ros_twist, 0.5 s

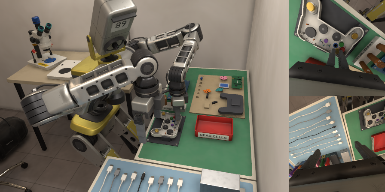R 354 -317 247, 0 0 -100, 0 100 0, 110. L 337 3 40, -1 -1 -100, -40 92 0, 12. Base. Camera 607 -848 738, -37 75 -54, 92 39 -9

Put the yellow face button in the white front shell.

right_twist: {linear: {x: 0.000, y: 0.000, z: 0.000}, angular: {x: 0.00, y: 0.00, z: 0.00}}
right_gripper: {position: 0.110}
left_twist: {linear: {x: -0.001, y: 0.000, z: 0.000}, angular: {x: 0.00, y: 0.00, z: 0.00}}
left_gripper: {position: 0.027}
cmd_vel: {linear: {x: 0.000, y: 0.000}, angular: {z: 0.000}}
